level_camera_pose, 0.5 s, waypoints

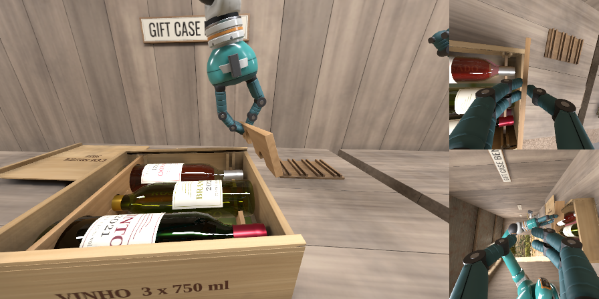R 306 -94 241, -91 0 42, 0 100 0, 24, tips 0 -21 145, 12 20 147, -12 20 146. L 42 63 326, 26 94 22, 96 -28 7, 2, tips 0 10 145, 12 -9 147, -12 -9 146. Base. Head 5 21. Camera 256, 0 35 94, 100 0 0
R577476310409500542500600500024t500500500i500500500m500500500 L510516331526594522596472507002t500500500i500500500m500500500 B500500500 E500500

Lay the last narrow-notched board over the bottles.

R577477310409500542500600500024t500501500 L505520329499598519600500507000t500482491i500515493m500513494 E501500
